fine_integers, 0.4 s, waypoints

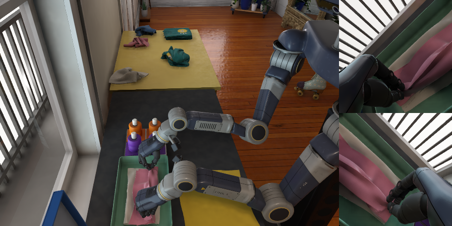R 623 -15 46, 0 0 -100, 99 16 0, 0, tips 16 39 123, 24 50 125, 7 51 124, -11 43 56, -22 42 51. L 622 186 46, 0 0 -100, -99 14 0, 0, tips 14 -36 126, 24 -49 125, 6 -51 126, -10 -43 56, -22 -42 51. Base. Camera 579 713 848, -4 -80 -60, -100 5 0
62298,-1457,4620,20394,23876,-23,0,1569,3904,12333,2380,4999,12490,662,5069,12417,-1051,4302,5606,-2207,4165,5108,62174,18589,4601,-20563,23716,-7,0,1425,-3627,12601,2362,-4895,12528,577,-5050,12610,-1045,-4327,5570,-2201,-4176,5090,0,0,0

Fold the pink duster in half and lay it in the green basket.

61052,-1549,4512,20392,23878,-34,0,1656,5293,11812,2147,4355,12176,508,4498,12177,-1069,4321,5566,-2167,4132,5177,60968,18664,4510,-20560,23715,3,0,1740,-6147,11696,2082,-3888,12177,581,-4158,12096,-1067,-4300,5558,-2154,-4155,5131,1,-10,-1
